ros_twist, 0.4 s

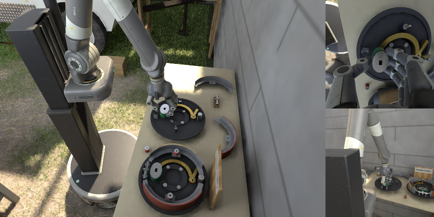R 422 -144 91, 16 -3 -99, 96 -25 16, 41, tips 0 -32 175, 30 23 178, 0 32 178, -30 23 178. Base. Camera 367 -839 827, 5 69 -73, 100 -7 0

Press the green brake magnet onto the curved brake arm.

twist: {linear: {x: 0.001, y: 0.001, z: -0.023}, angular: {x: 0.00, y: 0.00, z: 0.00}}
gripper: {position: 0.026}
thumb: {thumb_x: 0.000, thumb_y: 0.000, thumb_z: 0.000}
index: {index_x: 0.000, index_y: 0.000, index_z: 0.000}
middle: {middle_x: 0.000, middle_y: 0.000, middle_z: 0.000}
ring: {ring_x: 0.000, ring_y: 0.000, ring_z: 0.000}
cmd_vel: {linear: {x: 0.000, y: 0.000}, angular: {z: 0.000}}
